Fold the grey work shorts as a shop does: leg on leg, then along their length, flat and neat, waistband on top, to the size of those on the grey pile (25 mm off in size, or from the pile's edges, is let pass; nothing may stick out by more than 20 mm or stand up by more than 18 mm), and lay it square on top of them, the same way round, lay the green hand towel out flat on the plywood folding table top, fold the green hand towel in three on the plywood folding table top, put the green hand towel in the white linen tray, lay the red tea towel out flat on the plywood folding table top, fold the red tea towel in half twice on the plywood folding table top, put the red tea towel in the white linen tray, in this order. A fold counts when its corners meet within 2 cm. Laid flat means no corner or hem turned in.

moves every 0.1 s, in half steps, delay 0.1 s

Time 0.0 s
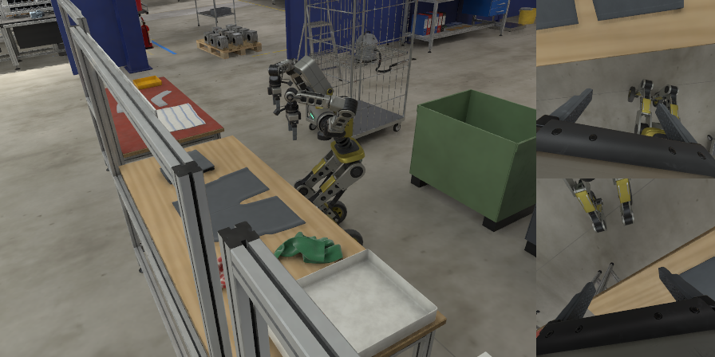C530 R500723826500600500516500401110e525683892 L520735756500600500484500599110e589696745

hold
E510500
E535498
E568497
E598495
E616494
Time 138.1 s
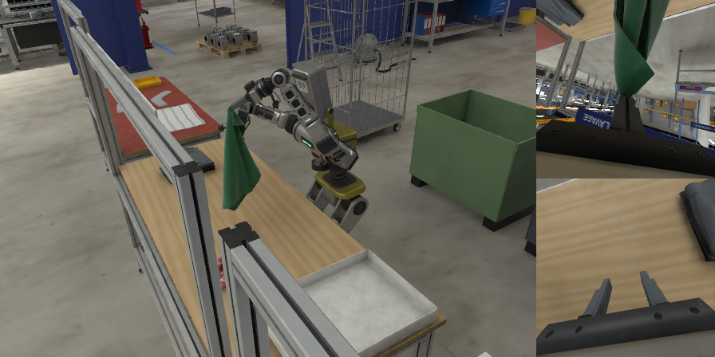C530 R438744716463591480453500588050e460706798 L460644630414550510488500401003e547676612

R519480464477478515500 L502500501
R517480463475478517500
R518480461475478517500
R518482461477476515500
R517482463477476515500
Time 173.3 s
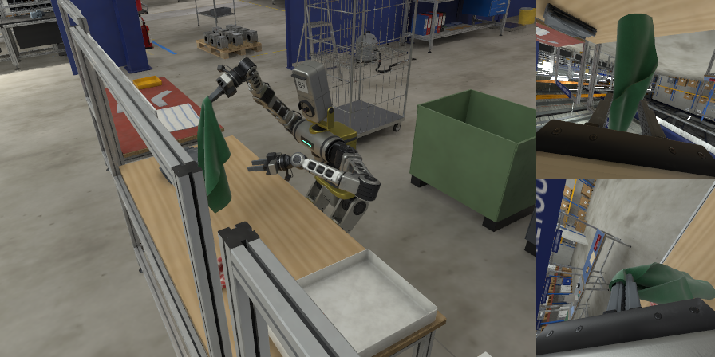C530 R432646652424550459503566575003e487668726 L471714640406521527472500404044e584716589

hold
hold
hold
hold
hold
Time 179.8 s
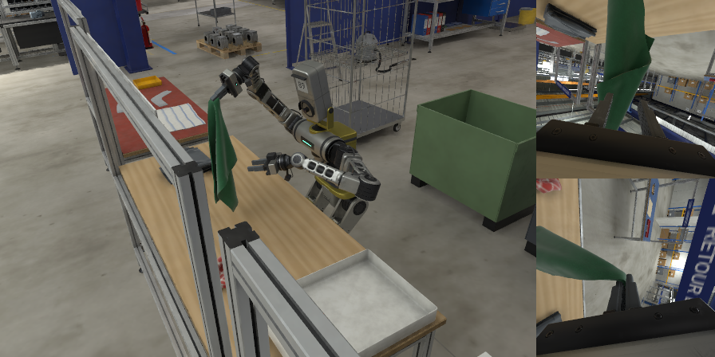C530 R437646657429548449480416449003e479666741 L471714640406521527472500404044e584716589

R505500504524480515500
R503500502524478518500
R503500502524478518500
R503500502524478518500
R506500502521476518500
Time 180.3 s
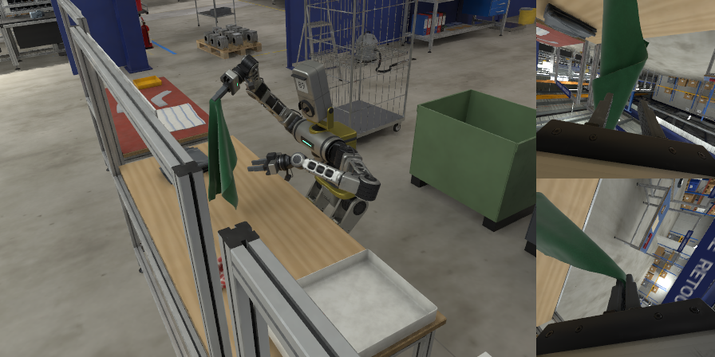C530 R438647658432549446505429429003e478666743 L471714640406521527472500404044e584716589

R506500502517474517500
R505500504516474519500
R505500504516474519500
R506498502516474519500
R505498504516474519500
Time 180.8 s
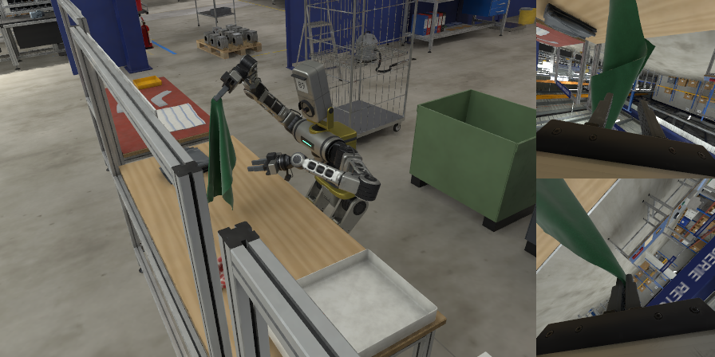C530 R440646659437547438535446424003e475667748 L471714640406521527472500404044e584716589

R505500504516472519500
R505500504516472519500
R506500502516472519500
R506500502515474521500
R505500504513474519500
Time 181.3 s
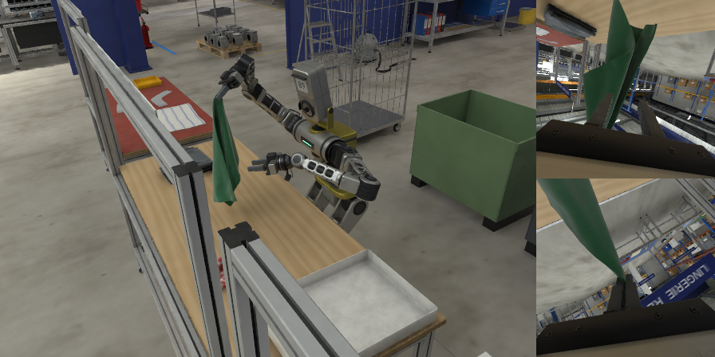C530 R441646659446546430563466430003e472669751 L471714640406521527472500404044e584716589

R505500504516472519500
R503500502516472519500
R504500501516474519500
R503500502516474519500
R506500502516474519500
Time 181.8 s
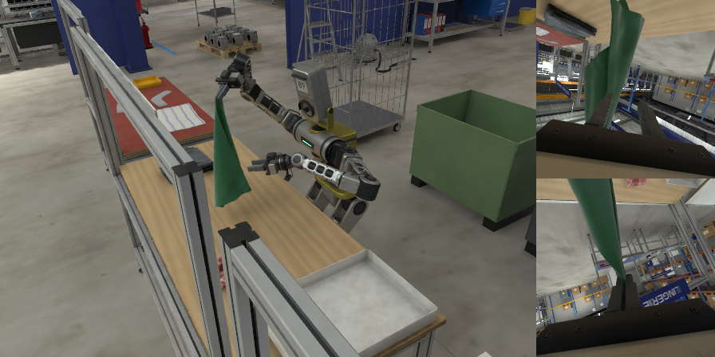C530 R443646660456548424583489446003e470671753 L471714640406521527472500404044e584716589

R503500502509480514500
hold
R500500500502498501500
hold
hold
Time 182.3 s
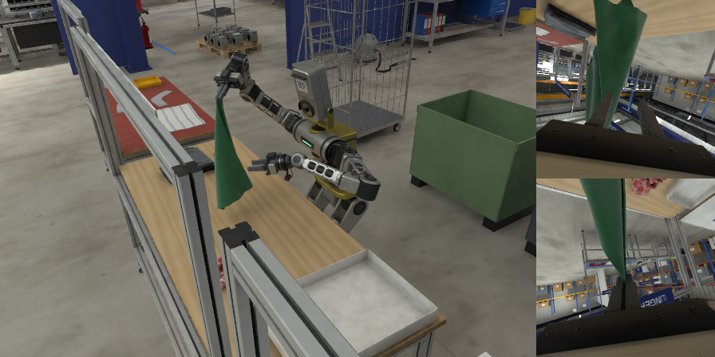C530 R443647660462550422589499455003e469672752 L471714640406521527472500404044e584716589

hold
hold
hold
hold
hold
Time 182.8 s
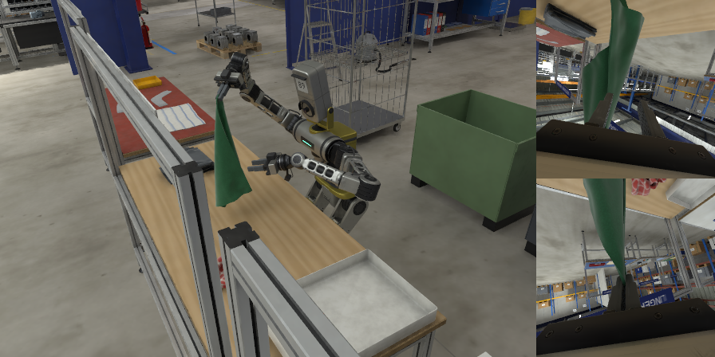C530 R443647660461550422589499455003e469672752 L471714640406521527472500404044e584716589

hold
hold
hold
hold
hold
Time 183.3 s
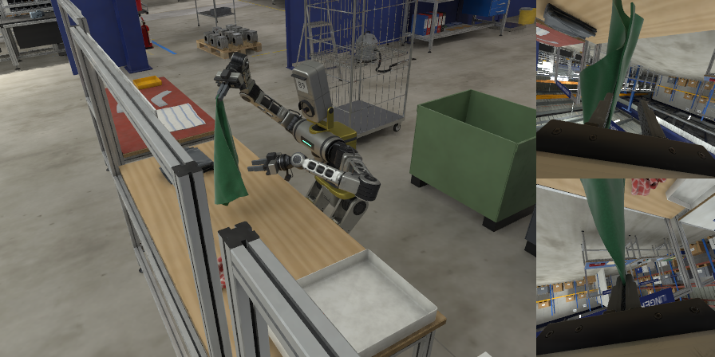C530 R443647660461550422589499455003e469672752 L471714640406521527472500404044e584716589

hold
hold
hold
hold
hold
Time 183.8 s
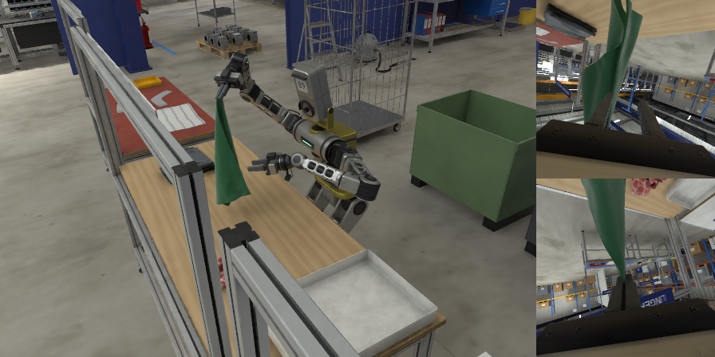C530 R443647660461550422589499455003e469672752 L471714640406521527472500404044e584716589

hold
hold
hold
hold
hold
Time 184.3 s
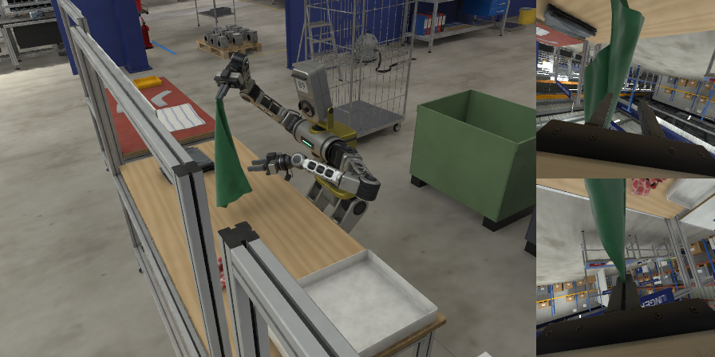C530 R443647660461550422589499455003e469672752 L471714640406521527472500404044e584716589

hold
hold
hold
hold
hold
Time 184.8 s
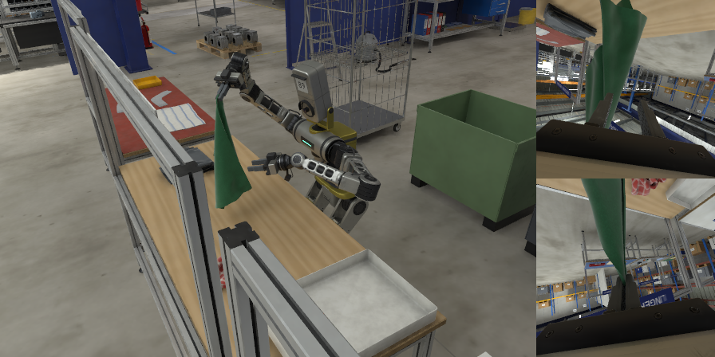C530 R443647660461550422589499455003e469672752 L471714640406521527472500404044e584716589

hold
hold
hold
hold
hold
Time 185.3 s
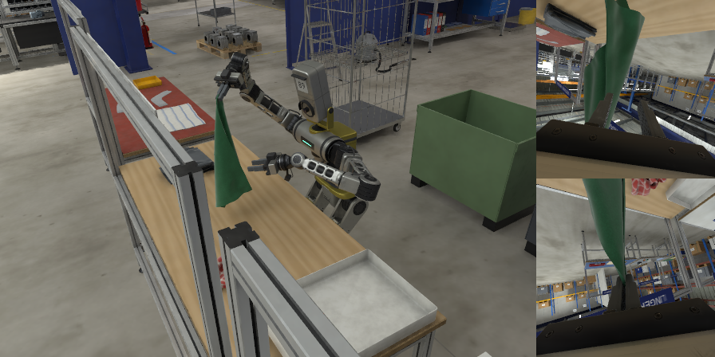C530 R443647660461550422589499455003e469672752 L471714640406521527472500404044e584716589

hold
hold
hold
hold
hold
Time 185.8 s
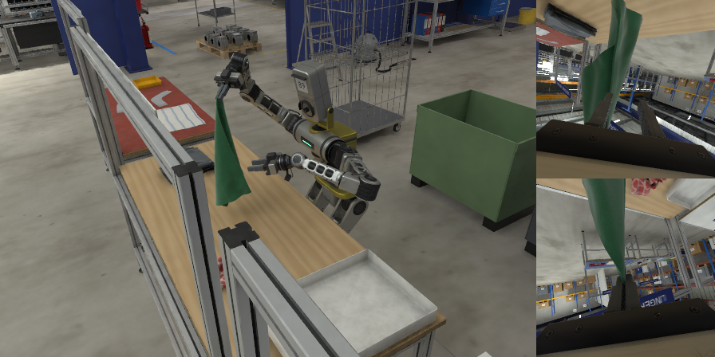C530 R443647660461550422589499455003e469672752 L471714640406521527472500404044e584716589

hold
hold
hold
R510500500498490496500 L502502487501510498500
R520500500495482489500 L506502472501518498500
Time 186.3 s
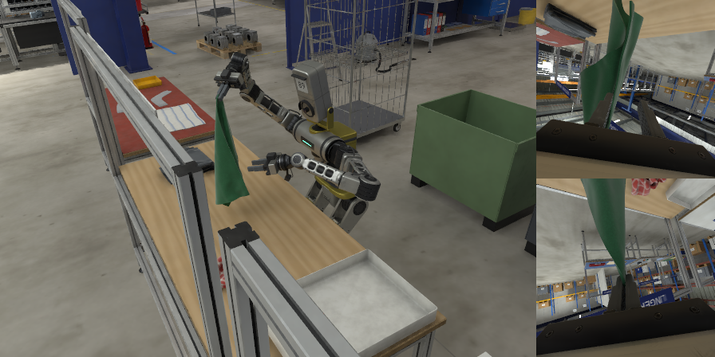C530 R443647660461550422589499455003e469672752 L471714640406521527472500404044e584716589

R523500499495480486500 L507500463500518500500
R524502498495480486500 L506498465499520502500
R524502498493478485500 L503500465500520500500
R524502498493478485500 L503500465500522500500
R523500499493478485500 L505500466500522500500
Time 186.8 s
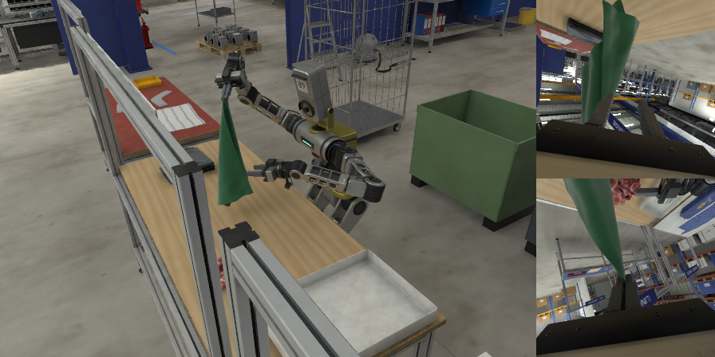C530 R450647660485549414596485475003e466675753 L473714630414522545454501411044e589718590

R524500498493478485500 L505500466502522501500
R524502498495478486500 L502500467500522503500
R524502498495478486500 L501500468499524502500
R523500499493480485500 L501500468500526500500
R521502498493480485500 L499500467500526500500
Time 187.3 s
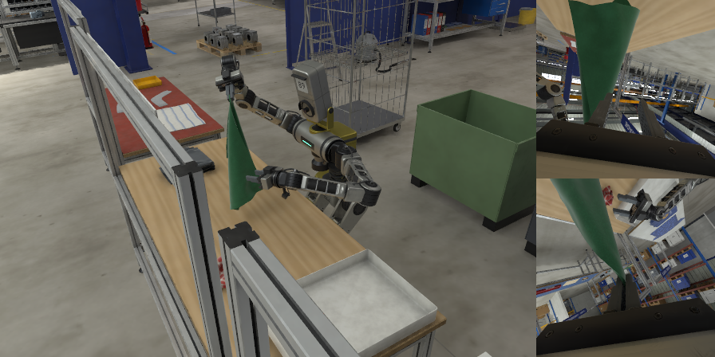C530 R457647660509544411596471496003e463680751 L473714620426521563435500424044e585721589

R521502498495478486500 L499504467500526500500
R524502498495478486500 L499504467500526500500
R527500497495480486500e490526476 L497504466500526500500
R524500498495480486500e491532469 L497504466500526500500
R521502498495480486500e492532467 L497504466500526500500
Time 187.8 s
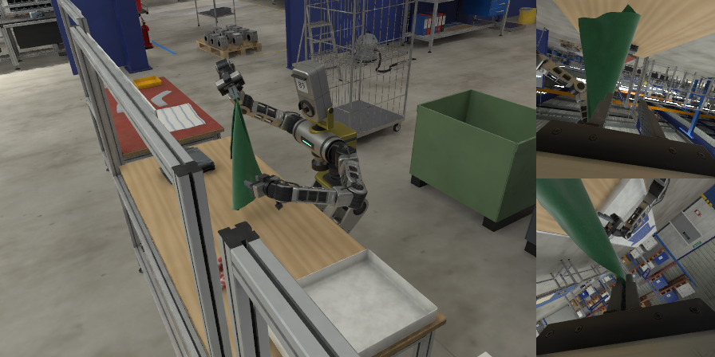C530 R463647659532537413590459516003e460685747 L473715611444520580418500443044e572723588

R521502498495480486500e495532466 L498504469498526499500
R516500499495486489500e496520475 L497502480498518499500
L497500493500506500500
hold
L503500500
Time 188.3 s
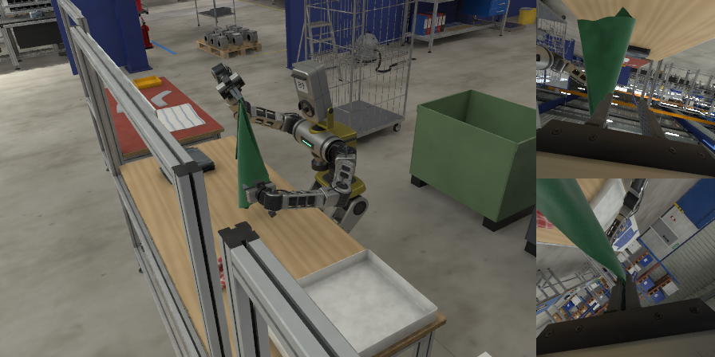C530 R467648659545531416584453528003e459691740 L473715605457520588410500456044e558722590

hold
hold
hold
hold
hold
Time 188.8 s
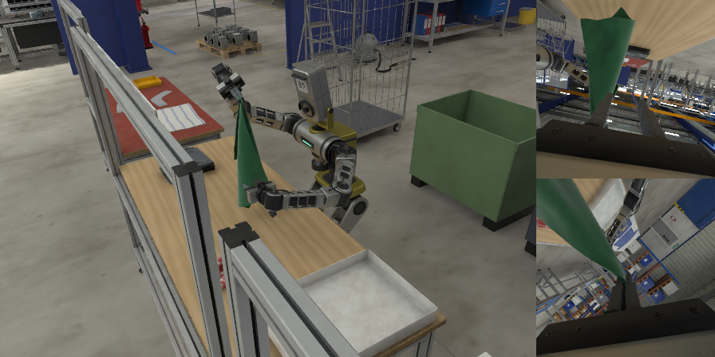C530 R467648659545531416584453527003e459691740 L473715605457520588410500456044e558722590

hold
hold
hold
hold
hold
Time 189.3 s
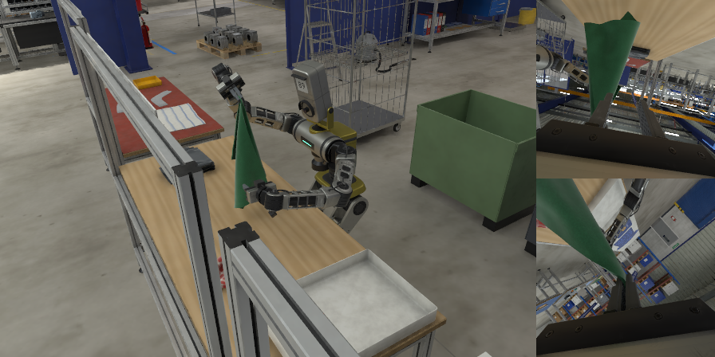C530 R467648659545531416584453527003e459691740 L473715605457520588410500456044e558722590

hold
hold
hold
hold
hold
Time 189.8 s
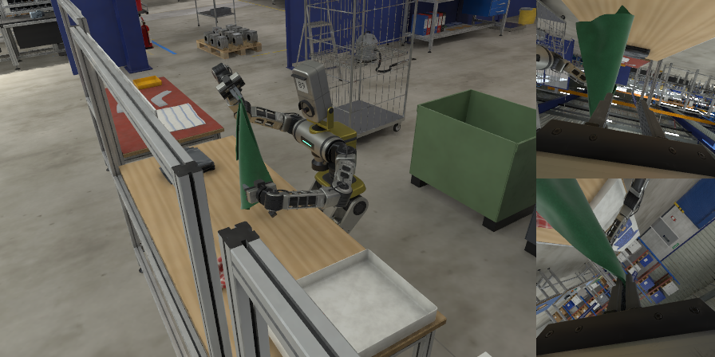C530 R467648659545531416584453527003e459691740 L473715605457520588410500456044e558722590

hold
hold
hold
hold
hold
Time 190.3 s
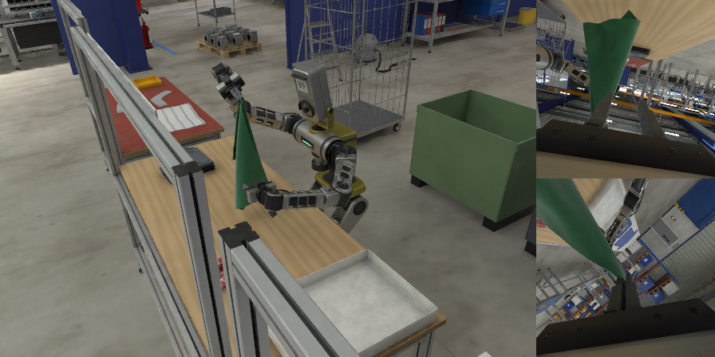C530 R467648659545531416584453527003e459691740 L473715605457520588410500456044e558722590

hold
hold
hold
hold
hold
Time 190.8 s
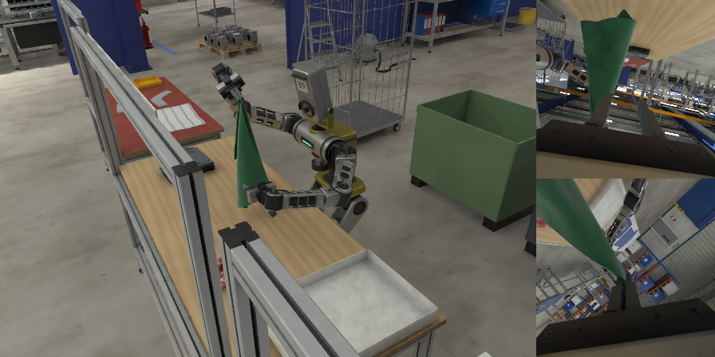C530 R467648659545531416584453527003e459691740 L473715605457520588410500456044e558722590

hold
hold
hold
hold
hold
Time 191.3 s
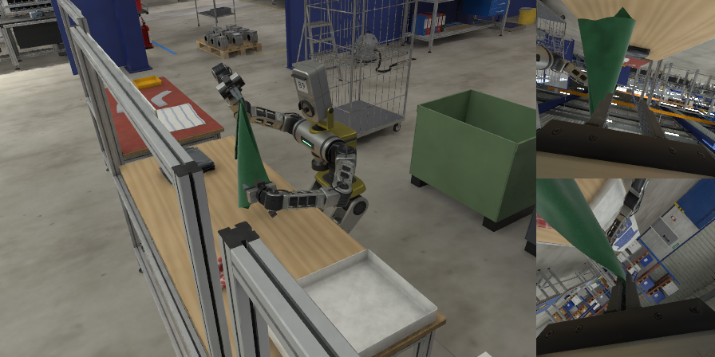C530 R467648659545531416584453527003e459691740 L473715605457520588410500456044e558722590

hold
hold
hold
hold
hold
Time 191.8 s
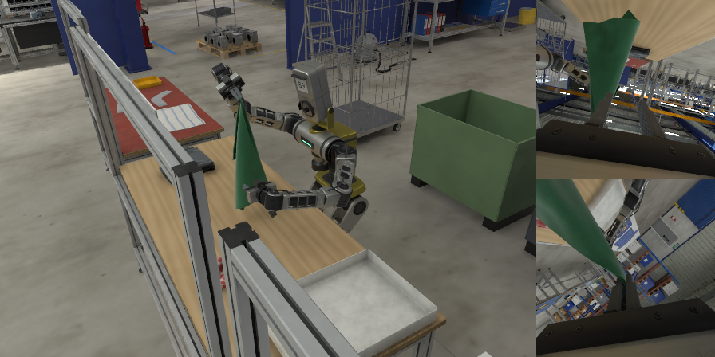C530 R467648659545531416584453527003e459691740 L473715605457520588410500456044e558722590

hold
hold
hold
hold
hold
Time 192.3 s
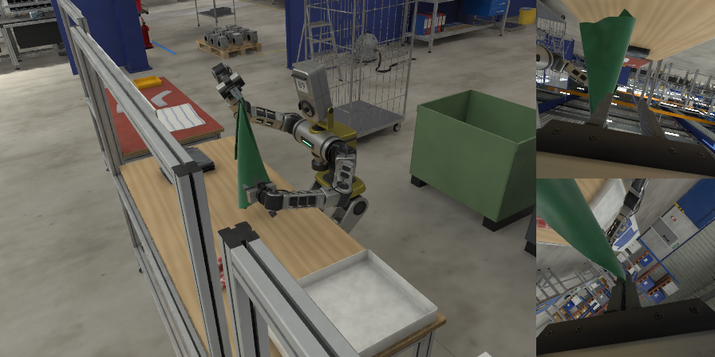C530 R467648659545531416584453527003e459691740 L473715605457520588410500456044e558722590

hold
hold
L487498515500504500500
L473496527500510500500
L469496532500512500500
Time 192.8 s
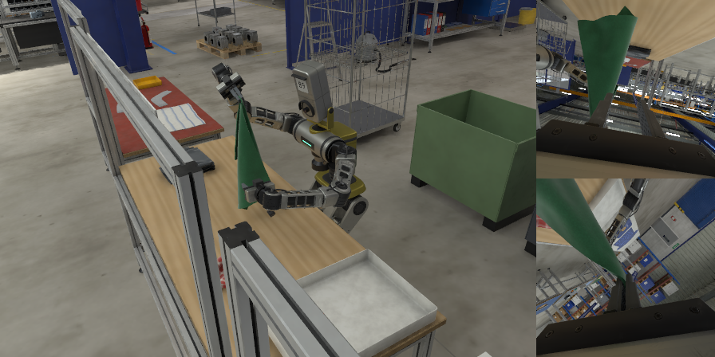C530 R467648659545531416584453527003e459691740 L471715607459520589409500458044e557722591

L470496530500512500500
L470496530500512500500
L469496532500512500497
L471496533500512500500
L472496532500512500500
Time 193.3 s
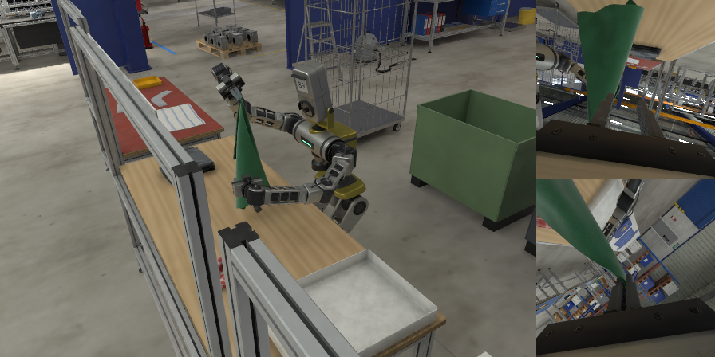C530 R467648659545531416584453527003e459691740 L462714616470520593405500469041e543720596

L470496530498512499500
L470496530497512500500
L470496530499512502500
L472496529500510500500
L481498519
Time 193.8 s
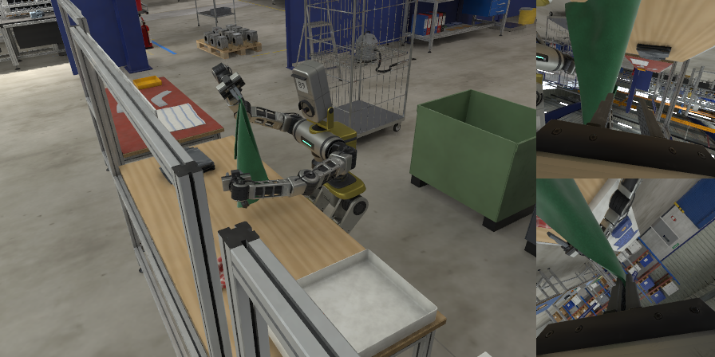C530 R467648659545531416584453527003e459691740 L454713624481521596402500480041e528716605

L495500506500502500500
hold
hold
hold
hold
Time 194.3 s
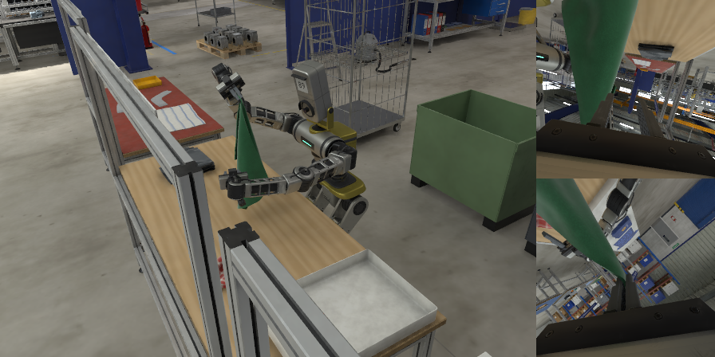C530 R467648659545531416584453527003e459691740 L453713626483521596402500482041e524715610

hold
hold
hold
hold
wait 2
L499496512500502500500
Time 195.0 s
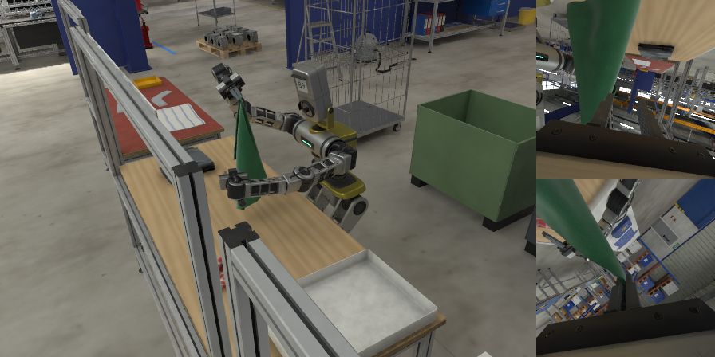C530 R467648659545531416584453527003e459691740 L453713626482521596402500482041e524715610

L497490525502506501500
L496488529503508500500
L496490529503508500500
L496490529502508501500
L496488529502508501503
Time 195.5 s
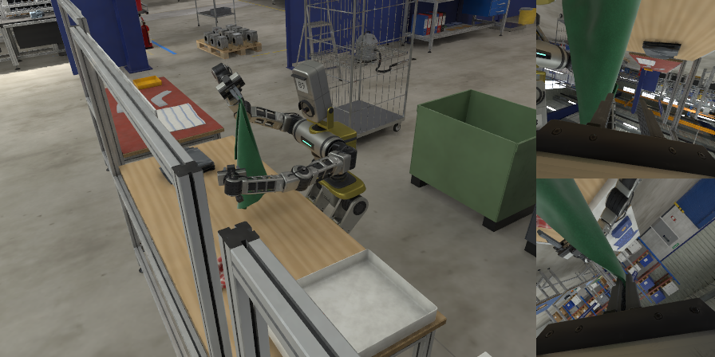C530 R467648659545531416584453527003e459691740 L452711632487520597401500487041e522714611

L496488526502508501500
L496490529501508498500
L496490529501506498500
L497490528502506501500
L497490528502508501500
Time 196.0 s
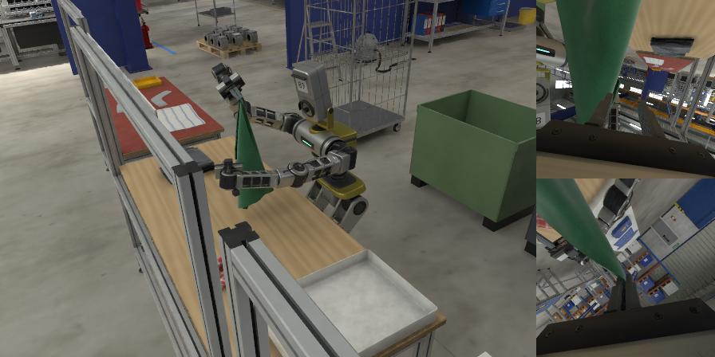C530 R467648659545531416584453527003e459691740 L451708640494518598400500494044e518713616

L496490526502508501500
L497494518
hold
hold
hold
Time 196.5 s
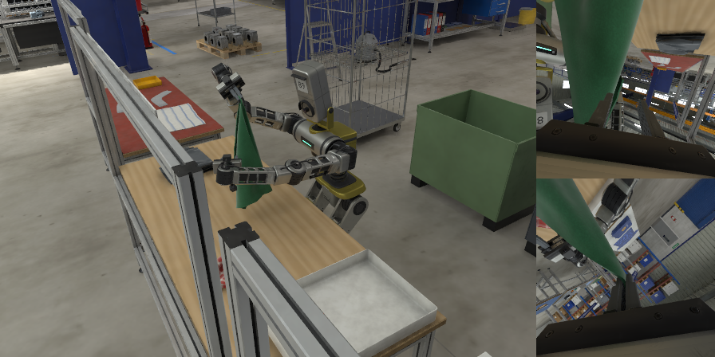C530 R467648659545531416584453527003e459691740 L451706645499517598400500499044e516712619

hold
hold
hold
hold
hold
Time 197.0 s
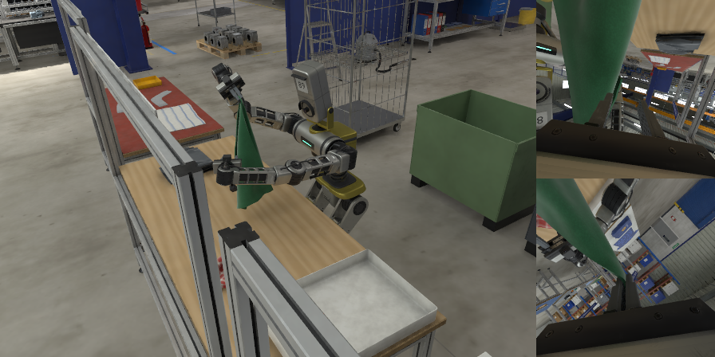C530 R467648659545531416584453527003e459691740 L451706645499517599400500499044e516712619

hold
hold
hold
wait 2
L500504510
L500506520
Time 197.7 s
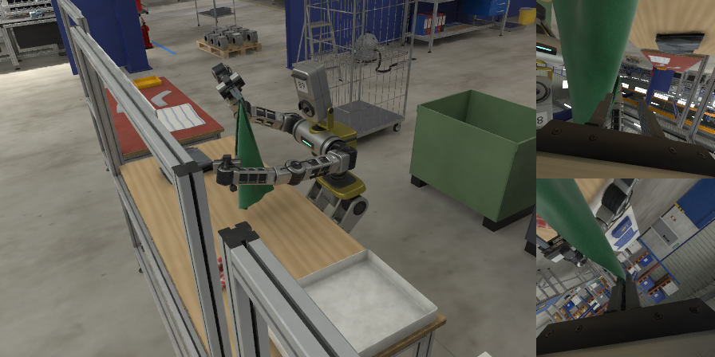C530 R467648659545531416584453527003e459691740 L451706645499517599400500499044e516712619

L502508524
L502508524500500497500
L500506524
L500506524e507504490
L501506526e511504488
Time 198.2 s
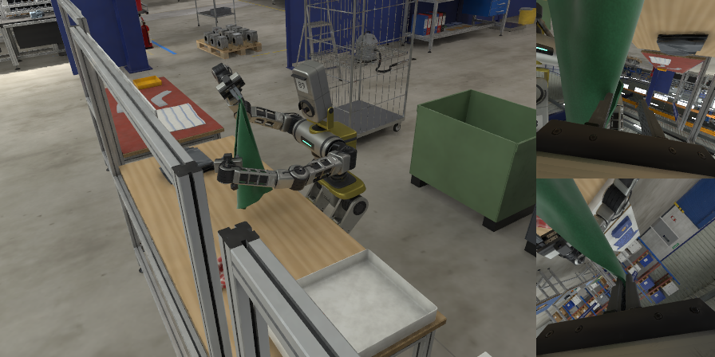C530 R467648659545531416584453527003e459691740 L451708651499518598400501499044e519716614

L502504524e507506490
L500506524e504508495
L500506524e504504495
L500504524
L499502522
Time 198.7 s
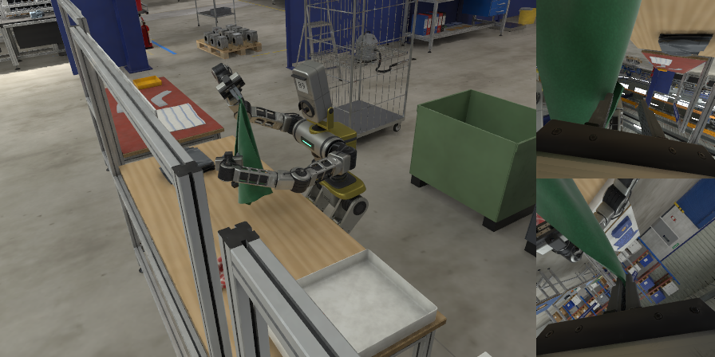C530 R467648659545531416584453527003e459691740 L451709658499517598400501499044e521717612

L499502514
hold
hold
hold
hold
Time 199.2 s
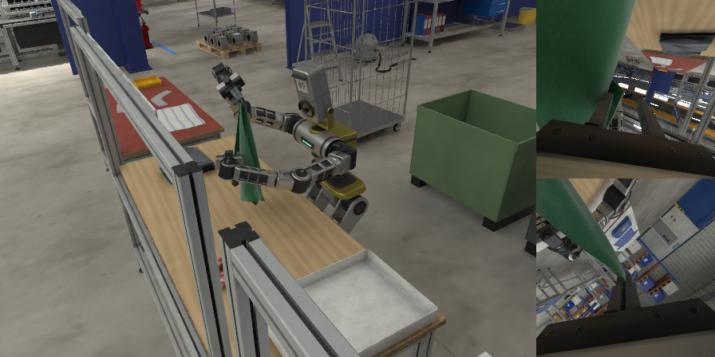C530 R467648659545531416584453527003e459691740 L451710662499518598400501499044e521718612

hold
hold
hold
hold
hold
